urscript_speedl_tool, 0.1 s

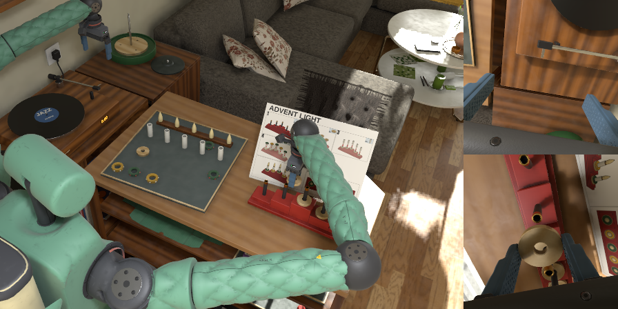R 290 1186 1152, 0 100 0, 46 0 89, 51. L -482 1071 1708, 0 100 0, -87 0 49, 110. Camera 1361, 4 69 73, 100 -6 0

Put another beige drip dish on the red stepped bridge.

speedl(in_tool([0.057, 0.004, 0.024, 0.00, 0.00, 0.00]), a=5) # right
rq_move(159) # right
speedl(in_tool([0.000, 0.000, 0.000, 0.00, 0.00, 0.00]), a=5) # left
rq_move(0) # left
